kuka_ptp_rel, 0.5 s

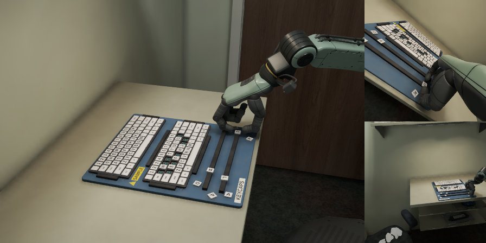R joints -61 -8 110 -22 -72 38, 339 347 18, 0 0 -100, 91 41 0, 10, tips 22 36 129, 24 77 131, 8 52 89, -13 48 79. Torso joints 728. Base. Camera -91 1157 537, 53 -70 -47, -80 -61 0

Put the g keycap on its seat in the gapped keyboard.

PTP_REL {A1 0.05, A2 -0.06, A3 -0.38, A4 -0.03, A5 0.41, A6 0.12}
GRIP(0.0)
SET_thumb({thumb_x 0.0, thumb_y 5.2, thumb_z 0.0})
SET_index({index_x 1.3, index_y -10.7, index_z -0.8})
